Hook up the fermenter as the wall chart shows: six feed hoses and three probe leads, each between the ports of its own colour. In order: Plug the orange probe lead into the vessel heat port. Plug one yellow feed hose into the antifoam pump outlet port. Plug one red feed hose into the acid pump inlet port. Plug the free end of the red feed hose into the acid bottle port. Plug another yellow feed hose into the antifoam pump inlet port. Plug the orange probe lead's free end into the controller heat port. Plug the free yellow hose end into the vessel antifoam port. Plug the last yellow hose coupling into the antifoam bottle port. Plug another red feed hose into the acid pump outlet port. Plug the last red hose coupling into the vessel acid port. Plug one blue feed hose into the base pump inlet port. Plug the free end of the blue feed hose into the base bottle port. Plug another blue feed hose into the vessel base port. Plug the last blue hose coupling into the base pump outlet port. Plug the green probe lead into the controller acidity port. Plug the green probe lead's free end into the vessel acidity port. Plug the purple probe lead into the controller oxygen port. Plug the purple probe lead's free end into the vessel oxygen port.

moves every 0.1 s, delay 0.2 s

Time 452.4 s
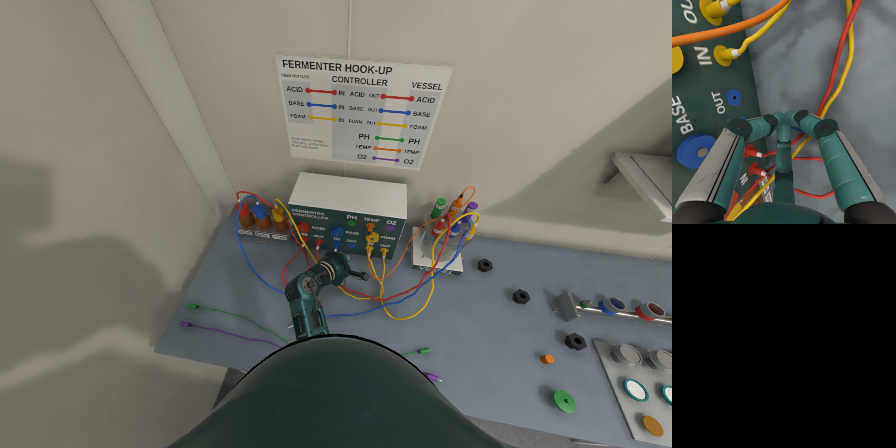C552 R503682347519587545430545444000t500493653i507504654m493504653e498648248

R496490492503513513500
R497491493504513512500
R497493493504514512500
R497495492503514512500
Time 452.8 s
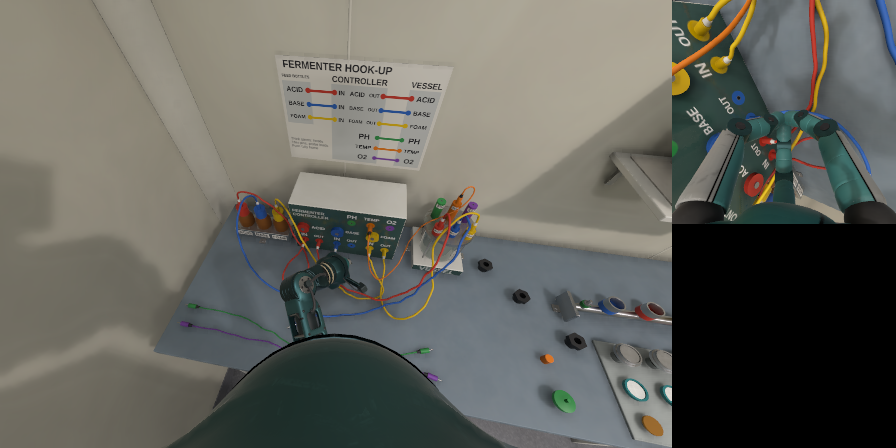C552 R500677343512587548413533463000t500493652i507504654m493504653e498648248

R497495492503513513500
R497496493504513513500
R497497493504513512500
R497498492503513512500
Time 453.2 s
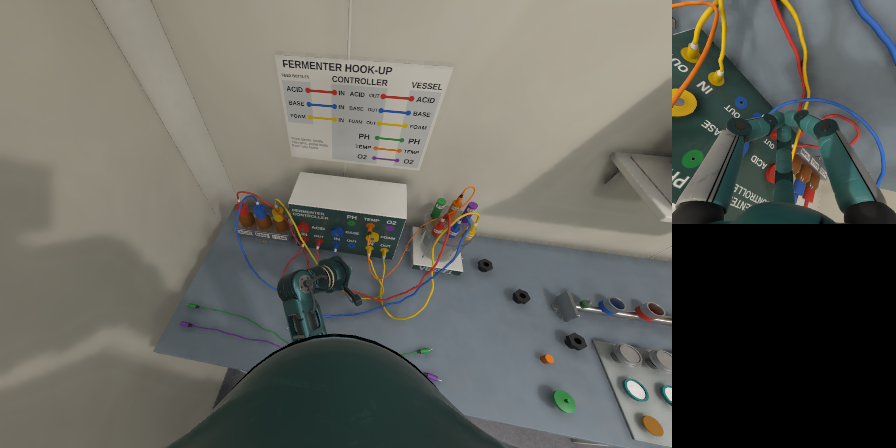C552 R499674340506585552403516484000t500493652i507504654m493504653e498648247

R497499492503513513500
R497499492504513513500
R496499492504513512500
R496499492504513512500
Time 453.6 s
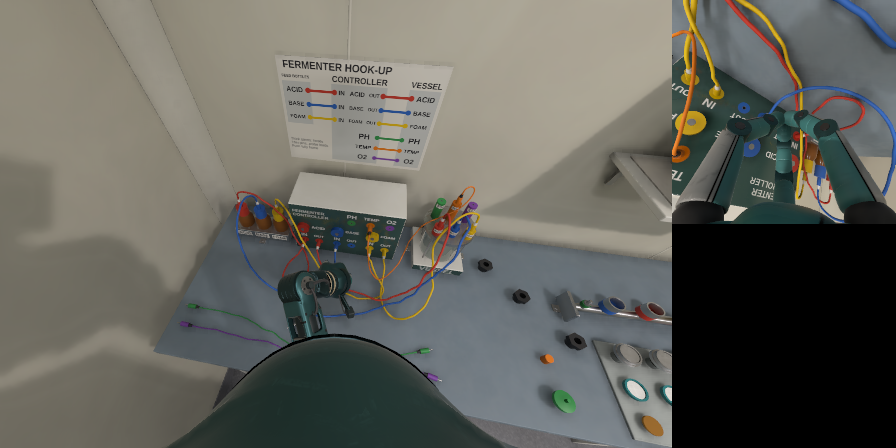C552 R497673337500583556400498504000t500493652i507504654m493504653e498648246

R496500492504513513500
R496500491504513513500
R496500491504513513500
R495500491504513513500
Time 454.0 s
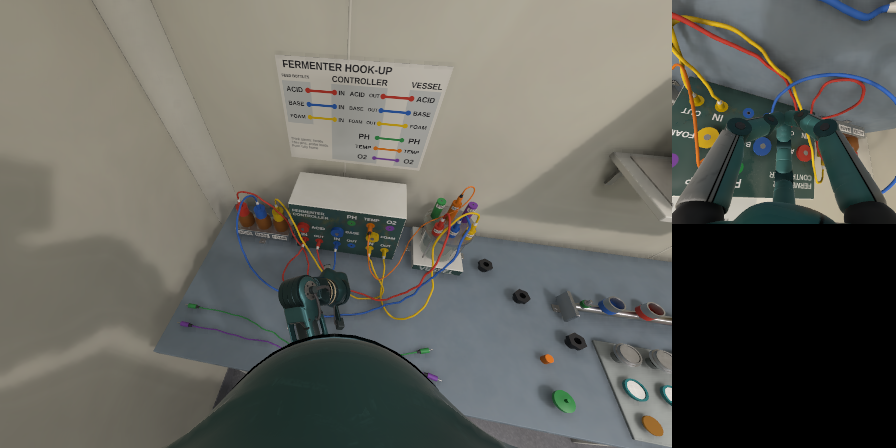C552 R495672333497578562405478524000t500493652i507504654m493504653e499648243

R495500490503513513500
R495500490503513513500
R495501490503513513500
R495501490503512513500
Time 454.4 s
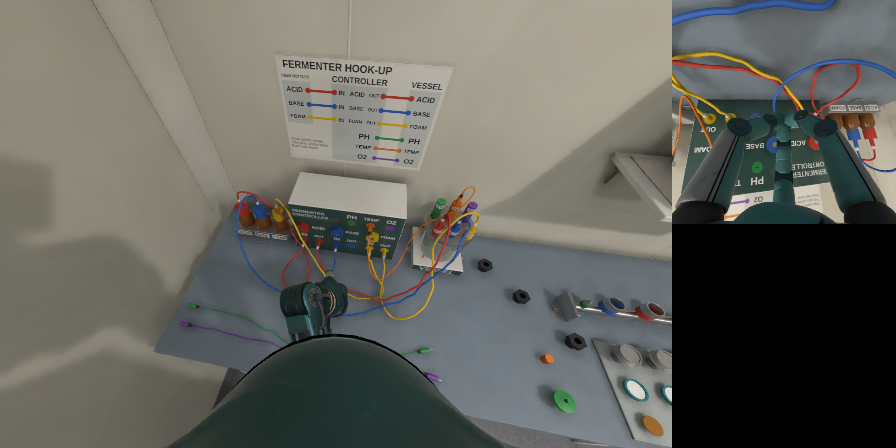C552 R493672329495574568418458540000t500493652i507504654m493504653e500648239

R495500490503513512500
R495500490503513512500m504498497
R495500490502513513500
R495501490501514513500
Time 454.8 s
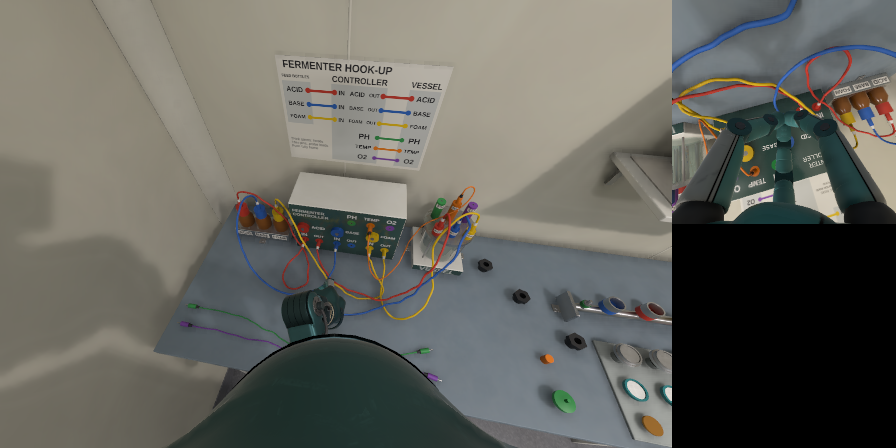C552 R491672325496569572437442552000t500493652i507504654m493504653e502647235

R495501491501514513500
R495502490501513513500i495497497
R495502490500513512500
R495501491499514512500
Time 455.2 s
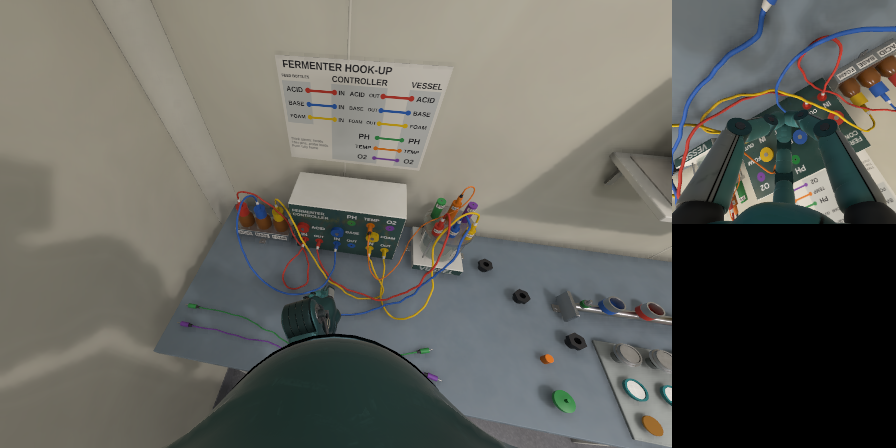C552 R489673321498566575462430561000t500493652i507504654m493504653e504647231

R495502491498514512500i495497497
R495503491498514512500m505497498
R495503492497514512500
R495503492497514511500t500502498
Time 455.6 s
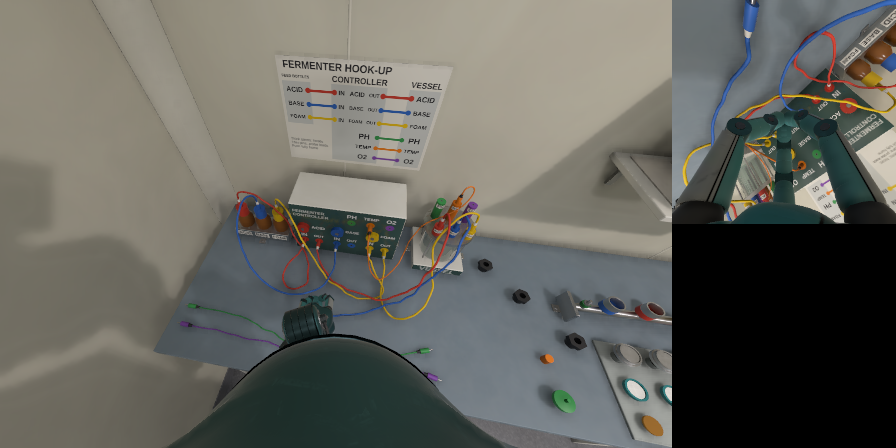C552 R487673316502567574489426567000t500493652i507504653m493504653e505646228

R494504492496515511500
R494505492495515511500
R494505493495514510500
R494505494494514510500
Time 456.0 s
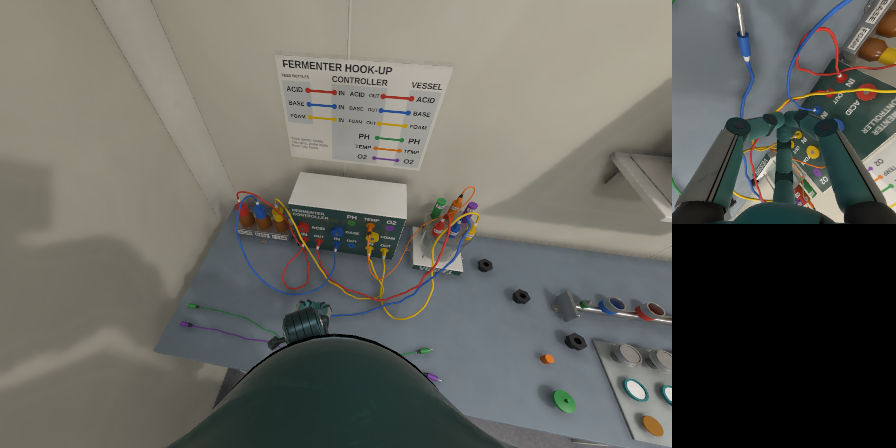C552 R485675313506570571513429569000t500492652i507504653m493504653e505646227

R494505494494514510500
R494505495493514509500t500503499
R493505495492515509500
R493505496492515509500
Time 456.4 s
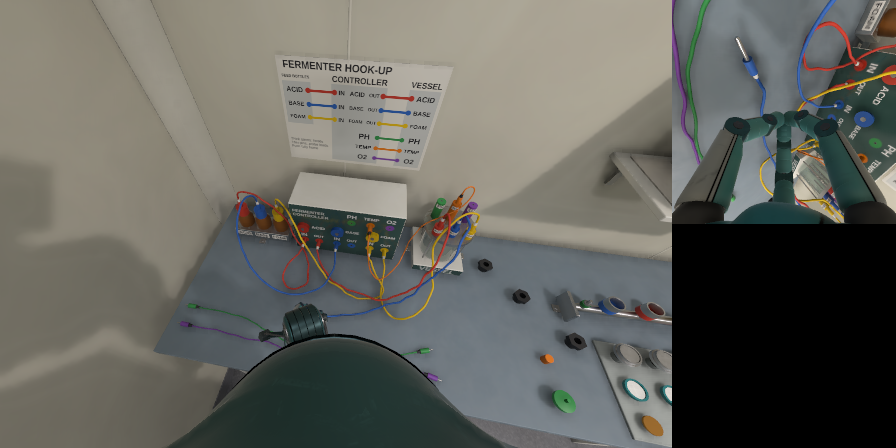C552 R482678309509578562543441568000t500492652i507504653m493504653e505646228

R494506497492514509500
R494506497492514508500
R494505497492514508500
R494505498491514508500
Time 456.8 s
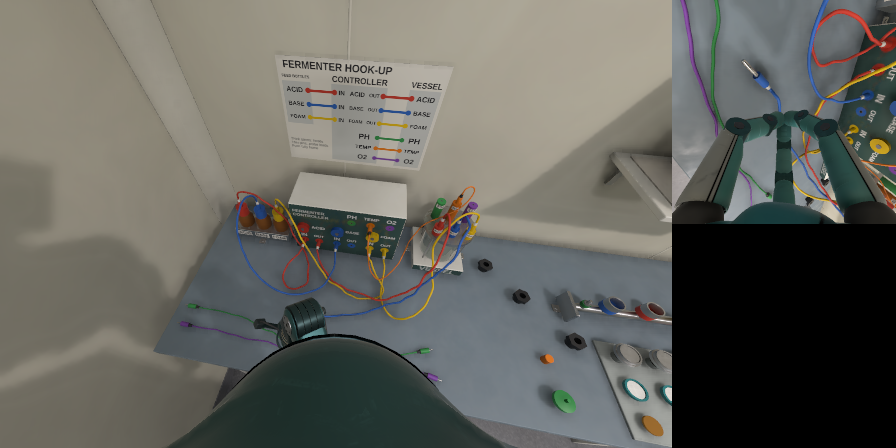C552 R479680307511585551562454563000t500492652i507504653m493504653e503647231

R494505498491514508500
R495505498491514508500
R496505499491514509500
R495505499491514509500
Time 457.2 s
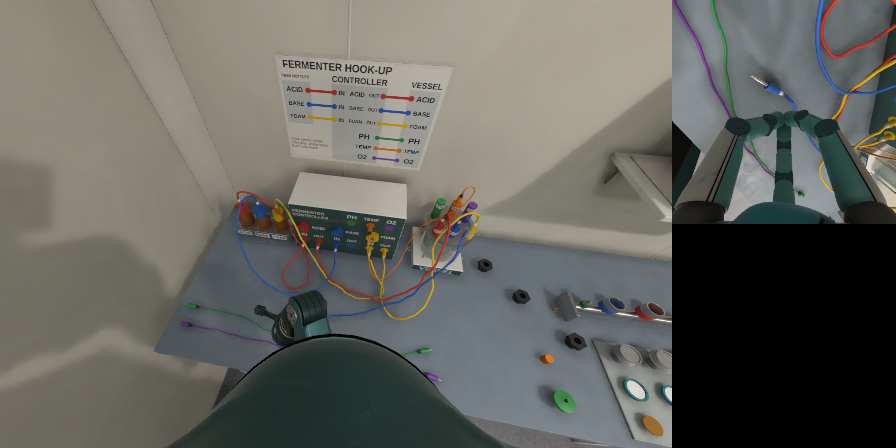C552 R477682306510592537580470553000t500492652i507504653m493504653e502647235

R496506498492514508500
R497506497492514508500
R497505497493512507500
R497504498495509506500
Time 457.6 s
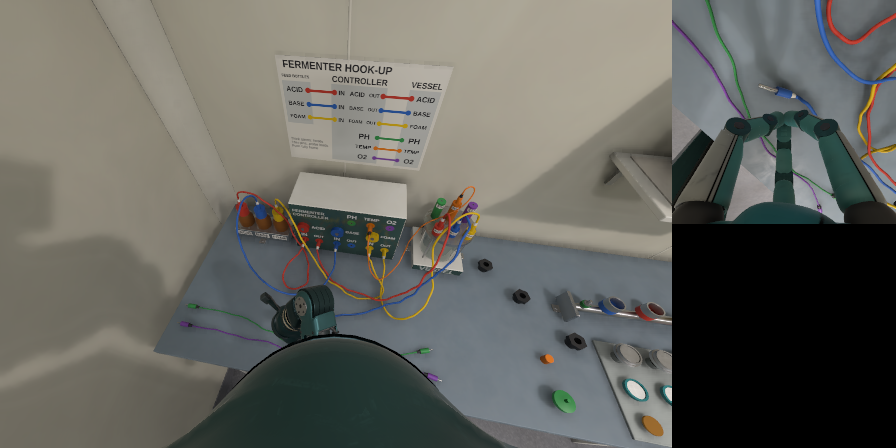C552 R474685304503598520593490534000t500492652i507504653m493504653e500647237

R499502499498505503500
hold
R500500499500500500500
Rm505497497
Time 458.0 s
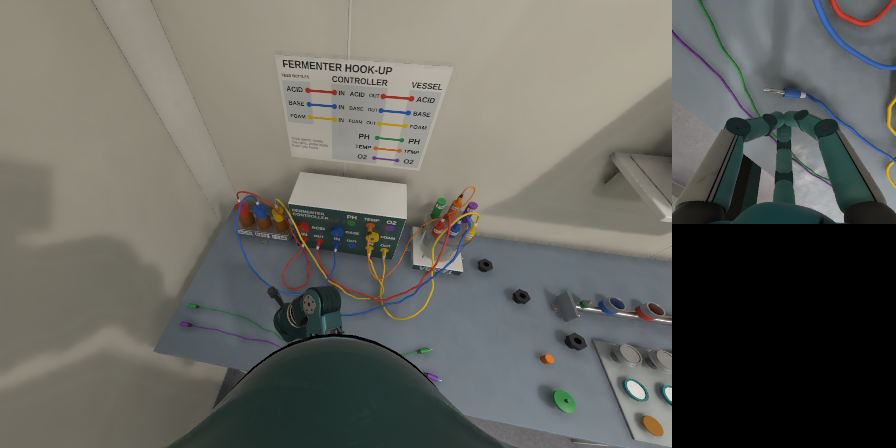C552 R473687303497599513598500521000t500492652i507504653m493504653e500647236

R500501500
R502510501
R503518502
R503520502
R502518503
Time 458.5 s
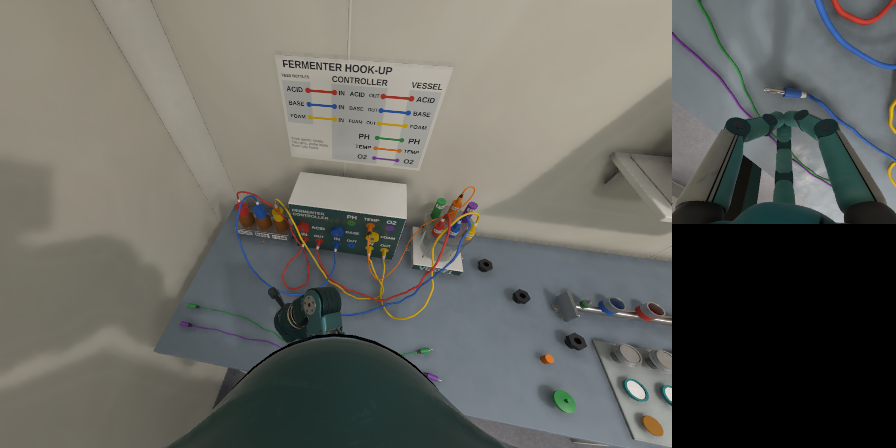C552 R473689303497599513598500521000t500492652i507504653m493504653e500647236

R501514502
R500510502
R497505505
R494501509
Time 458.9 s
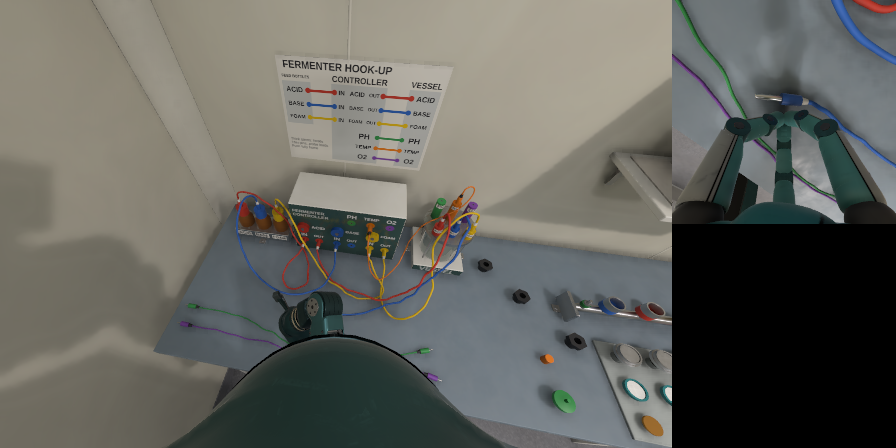C552 R474697304497599513598500521000t500492652i507504653m493504653e500647235

R493500512
R493500515
R495500516
R497500518
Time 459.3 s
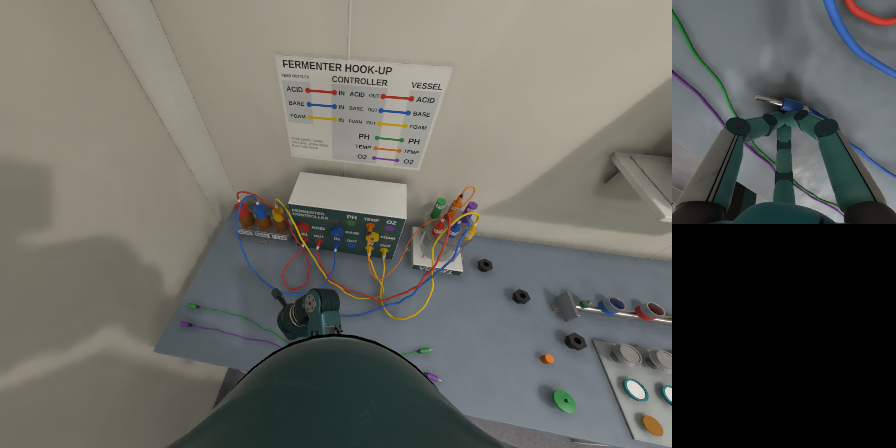C552 R472698308497599513598500521000t500492652i507504653m493504653e500648239

R499500517
R501499515
R502496509
R503492502499500500500
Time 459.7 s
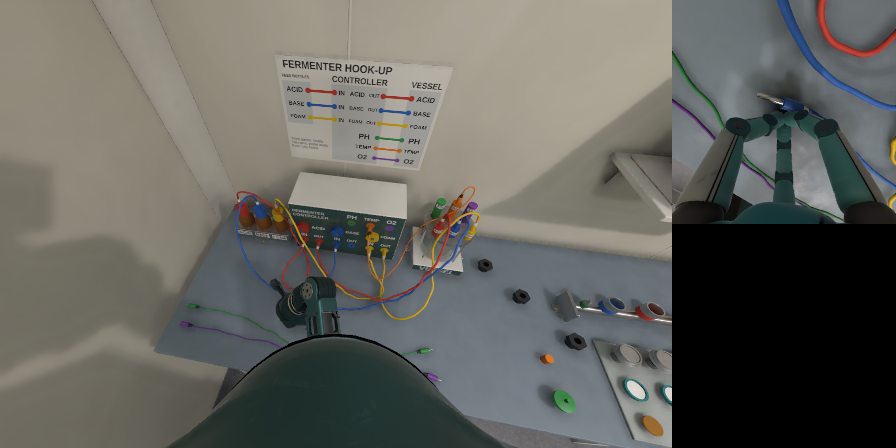C552 R471698315497599513598500521000t500492652i507504653m493504653e499648246

R509485499496500501500t500499499i499499498m501499499
R515479499493500501500t500491500i506504499m494504500
R519477501491500501500t500486500i511506500m489506500
R520480503491500501500
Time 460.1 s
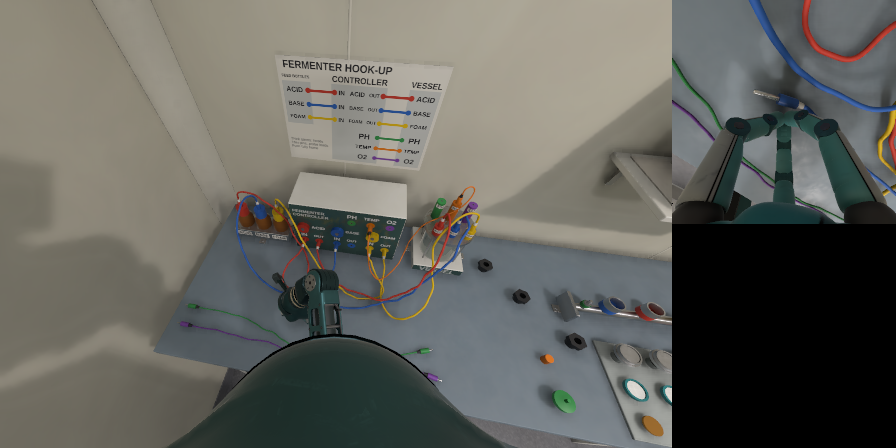C552 R473694317496599510598501521000t500492652i507504653m493504653e499647250

R513489502t500495500
R504497500498500500500
hold
Rt500501501
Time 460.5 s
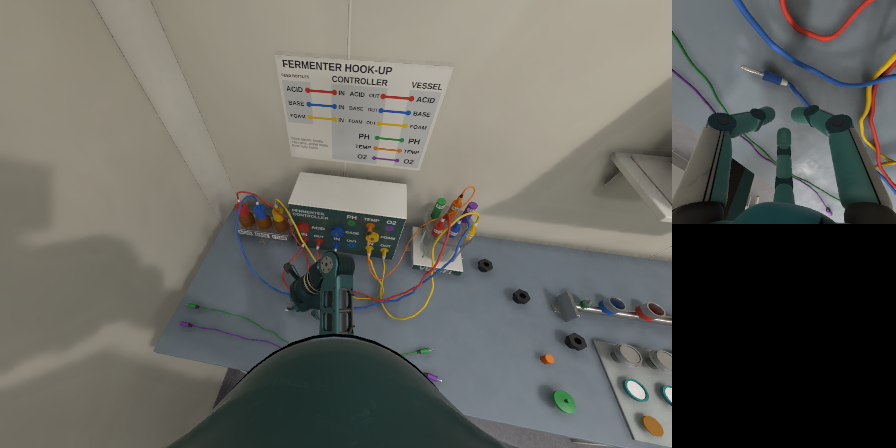C552 R480686317495600499598505521024t500479652i517510653m483510653e499647257

Ri499500500m501500500
hold
R500500501t500501500
Rt500501500
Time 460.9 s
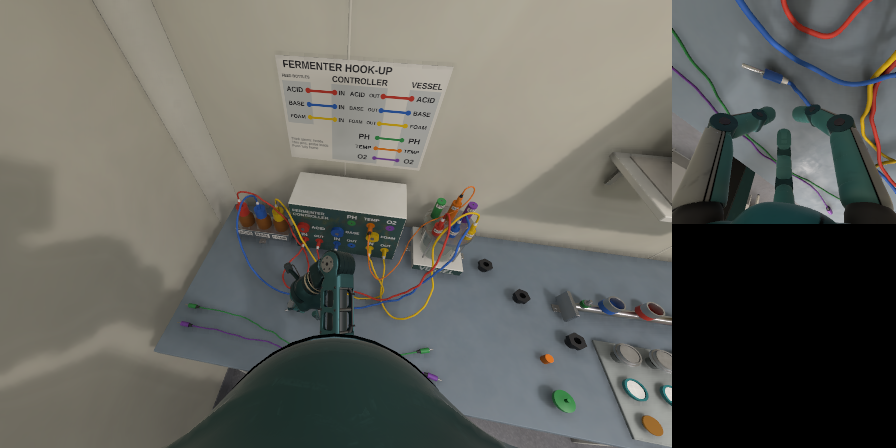C552 R480686317495600499598505521024t500480653i518510653m482510653e499647258

hold
hold
R501509507500498500500t500499500
R502517514500496500500
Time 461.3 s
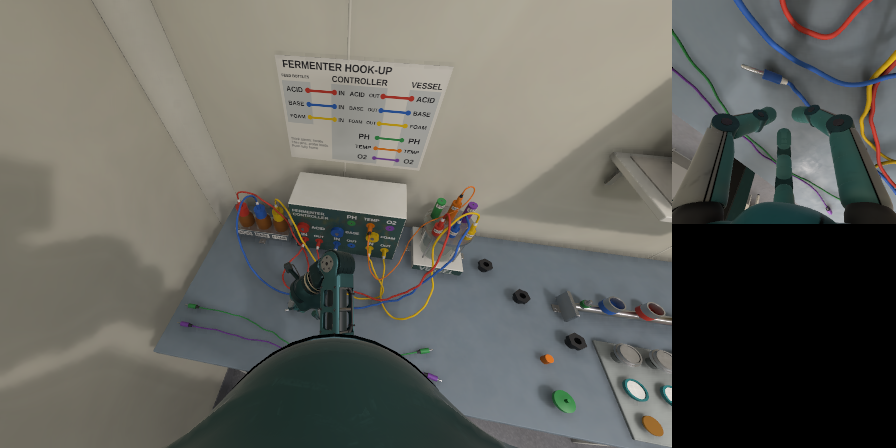C552 R480686317495600499598505521023t500481653i517510653m483510653e499647258

R502519514500496500500
R501518510
R501515505500499500500
R500512501
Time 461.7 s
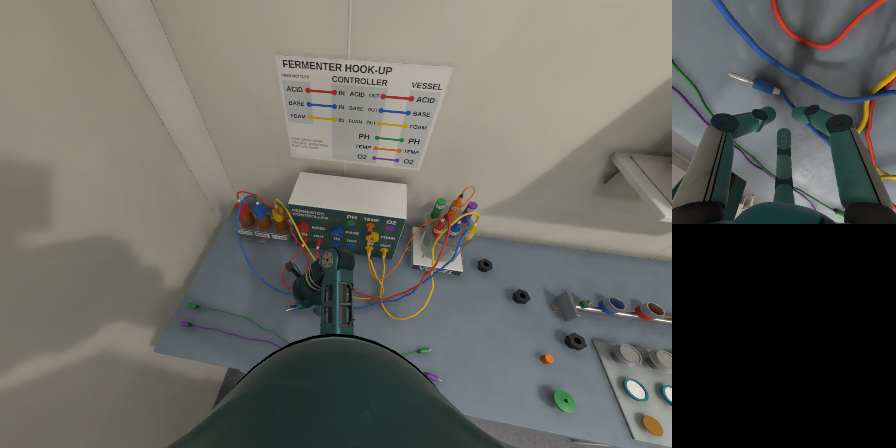C552 R481692321495600498597505525023t500480653i517510653m483510653e499646262

R499511499
R499510500
R500506500i501500500
Rt500506500i496498500m504498500
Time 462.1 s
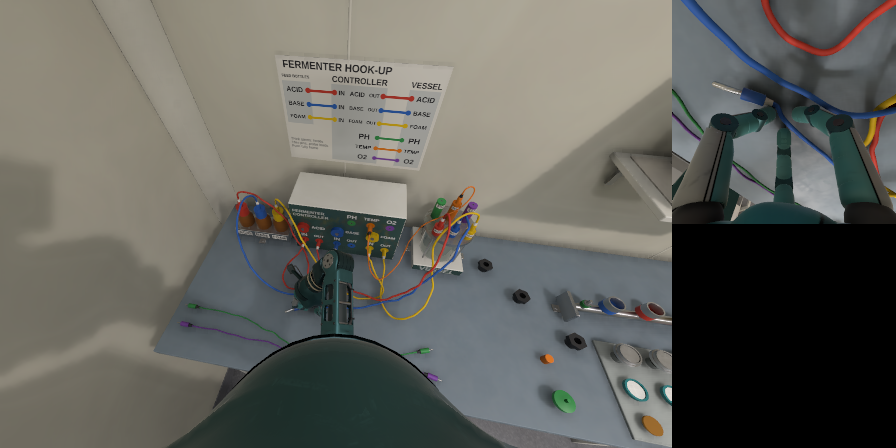C552 R481698323495600498596505526023t500480653i517510653m483510653e499646263

hold
Rt500506500
Rt500506500i497498501m503498501
Rt500506500i497498501
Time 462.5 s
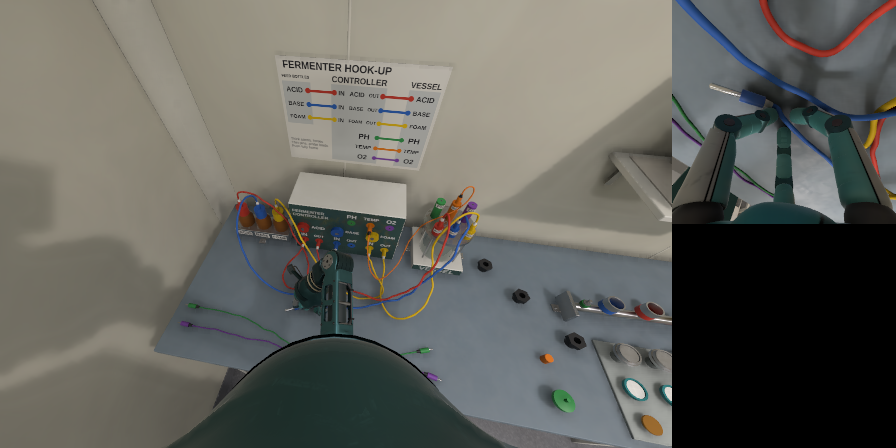C552 R481699324495600499596505526015t500484653i514508652m486508652e499646263

Rt500506500i497498501m503498501
Rt500506499i496498500m504498500
Rt500507499i496498500m504498500
Rt500502499i495497500m504498500
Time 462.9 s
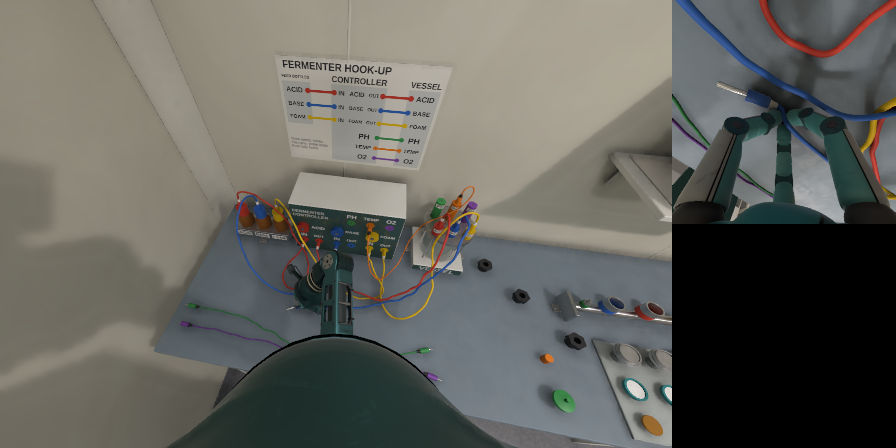C552 R480698324495600499596505526007t500489653i510506652m489506652e499646263

Ri499500500m504498500
Rm504497500
Rm505497500
Rm505497500
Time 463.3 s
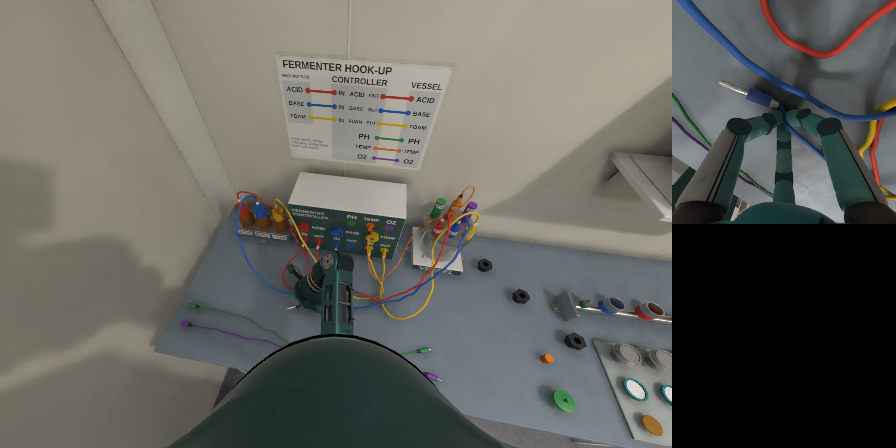C552 R480698324495600499596505526002t500490654i509505653m493504653e499646263

Rt500503498m502499499
Rt500511495i489493494m510494493
Rt500519490i479488486m519489485
Rt500523486i473485480m525486479
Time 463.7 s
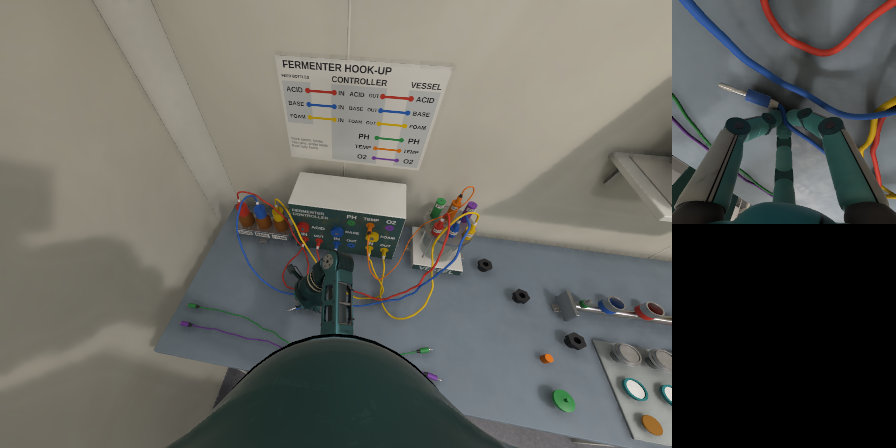C552 R480698324495600499596505526001t500490653i510506653m497502653e499646263

hold
hold
hold
R500497499
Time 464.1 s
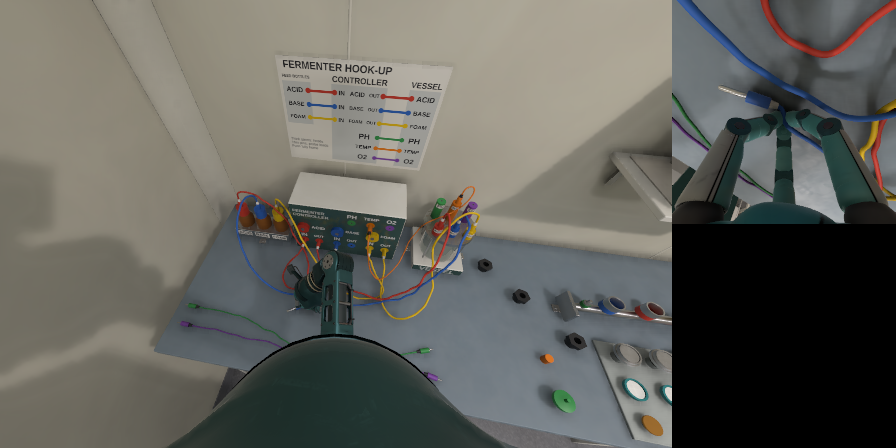C552 R480699323495600499596506526000t500492652i508504651m497502652e499646263

R501488499500501500500
R503477501500507500500
R505472501500512500500
R504480499500508500500
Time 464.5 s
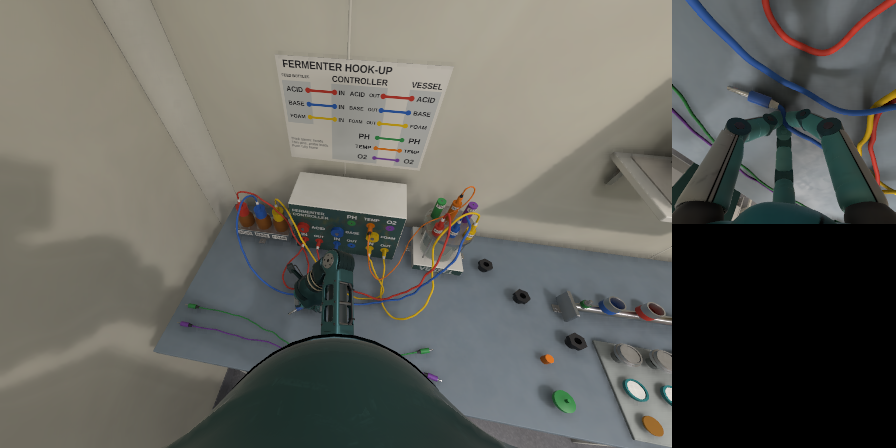C552 R481695323495600499597506524000t500492653i508504651m497502652e500646262

R502493499500503500500
hold
hold
hold
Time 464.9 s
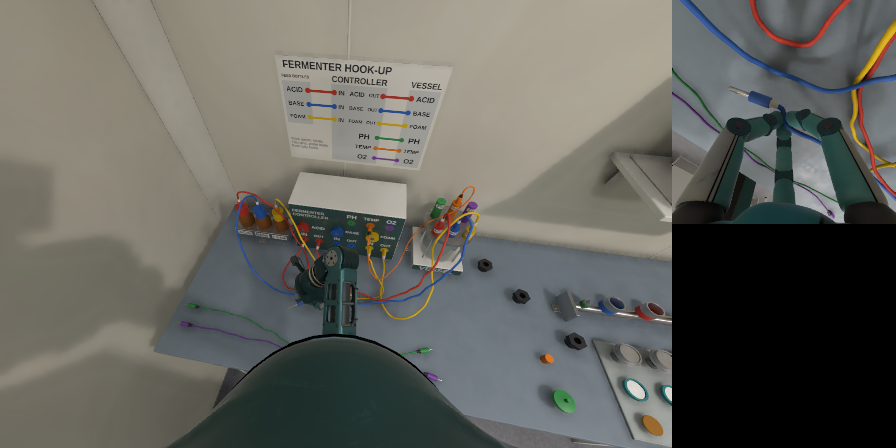C552 R482688323494600499599506514000t500492653i508504651m497502652e500646262

R506500496500507500500
R512501492500514500500
R514502490500516500500
R514502491500515499500
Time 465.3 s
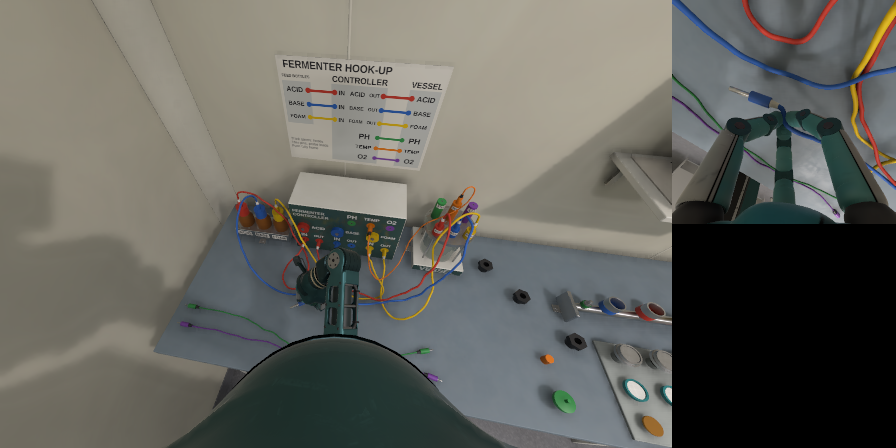C552 R484688322494600499600506507000t500492653i508504651m497502652e500646260

R514502491500515499500
R513502492500516500500
R512502492500516500500
R512502493500516500500
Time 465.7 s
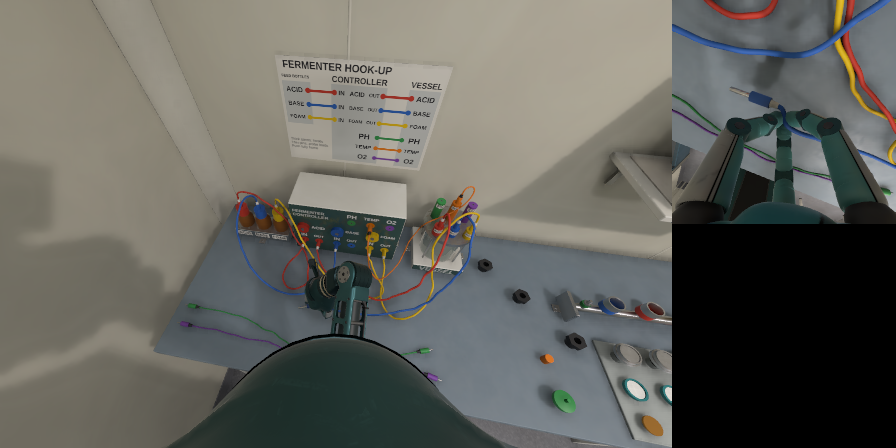C552 R490689318495600501598505483000t500492652i508504651m497502652e500647252

R512502493500516500500
R512502494500516499500
R511503495500516499500
R510503495500516499500
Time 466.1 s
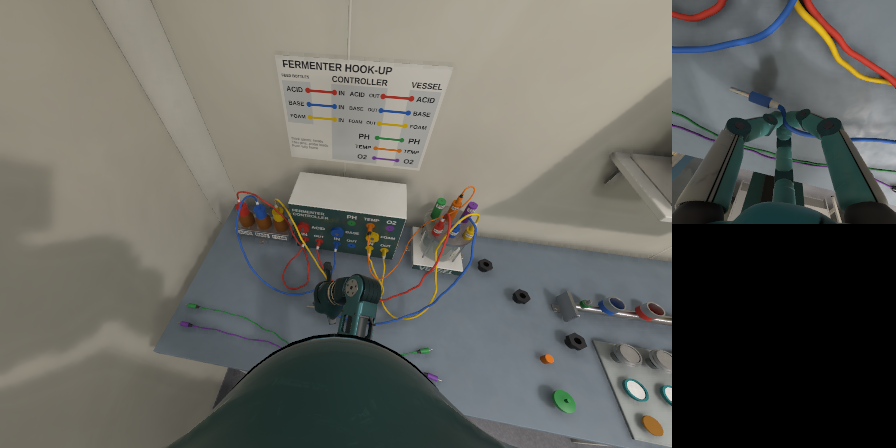C552 R495690315495600502591506459000t500492652i508504651m497502652e499648245

R510503496500516500500
R509503497500515500500
R508503498500515499500
R508503499501516499500
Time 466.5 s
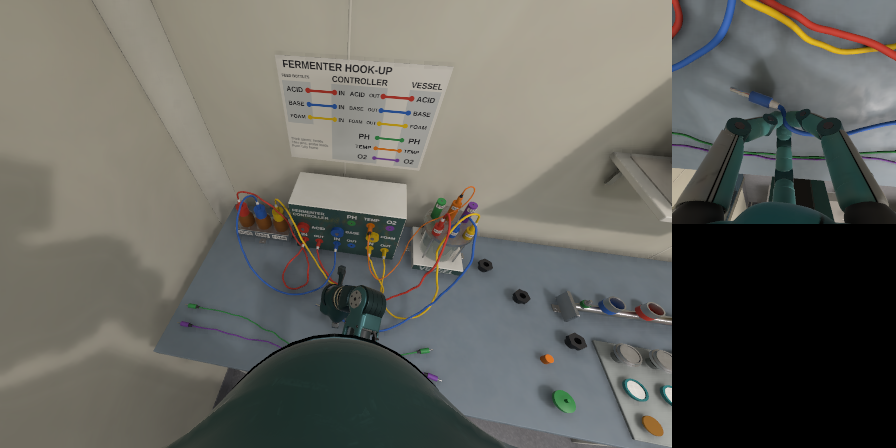C552 R499691313495600503580505441000t500492652i508504651m497502652e498648239

R507503500501516500500
R506504501500516500500
R505504502500516499500
R504505503500516499500
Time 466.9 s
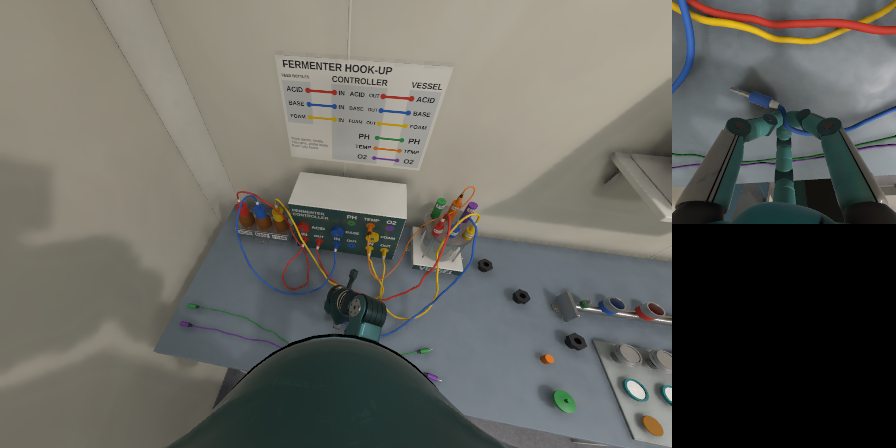C552 R503693313496600504561506421000t500492652i508504651m497502652e496647235

R503505505500516500500
R502505505500514500500
R501507504500509500500
R501510503
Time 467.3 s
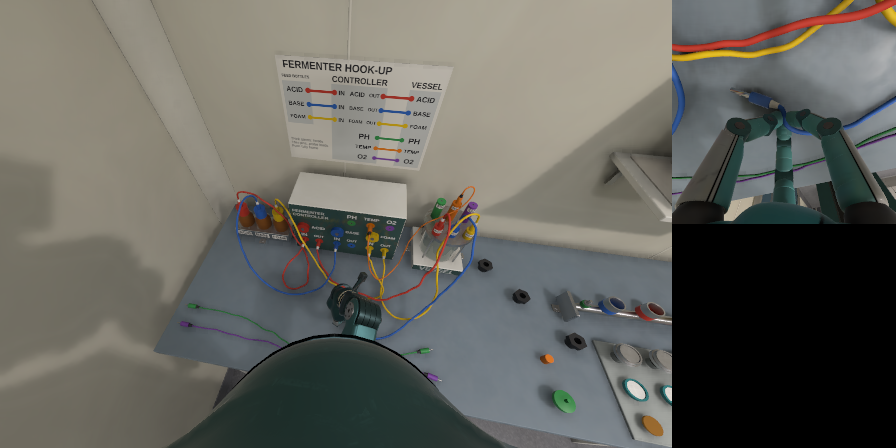C552 R505695314498600504540505409000t500492652i508504651m497502652e496647233

R500508501
R500505500i476486482
Rt500514491i483490488m516491487
Rt500500497i497498496m500500496
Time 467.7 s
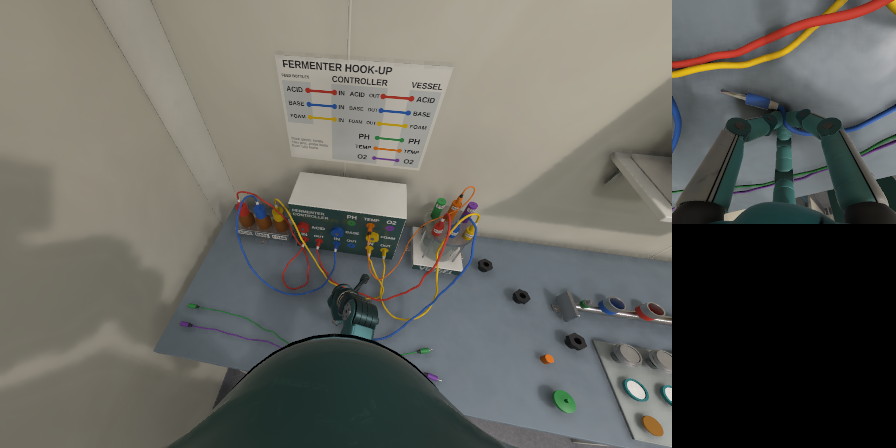C552 R505698315498600504536505407000t500492652i508504651m497502652e496647233

Rt500491500i507504501m488507501
Rt500489500i509505501m486508501
Rt500490501i510506502
Ri509505502
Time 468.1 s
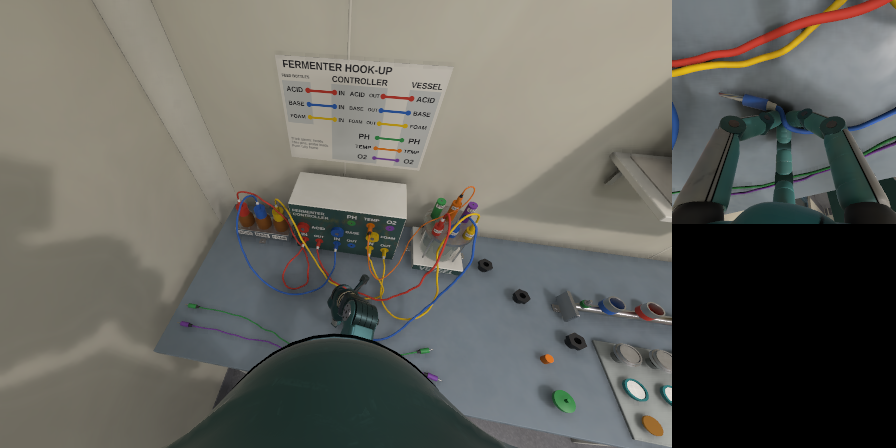C552 R505699315498600504536505407006t500487651i510506651m492505651e496647232

R500501500t500499501i507504502m495503502
R500500500t500501500i506503502m496502502
R500494500m496502502
R500487500500499500500t500506498i494497498m506497498
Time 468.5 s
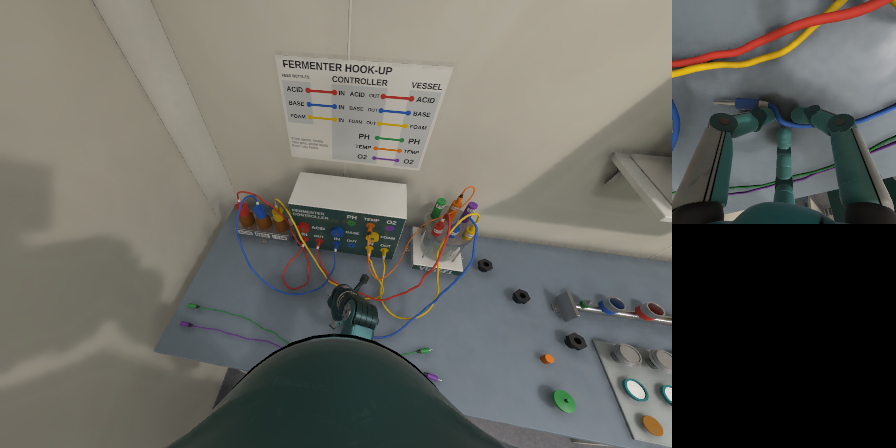C552 R505699315498600505536505407022t500480653i517510651m484509652e496647233

R500488501500495500500t500513494i482490491m517490491
R500493500500491499500t500518491i475485485m524486485
R501496500500489499500t500497501i502501501m498501501
R501497500500488499500t500499501i501500501m498501502
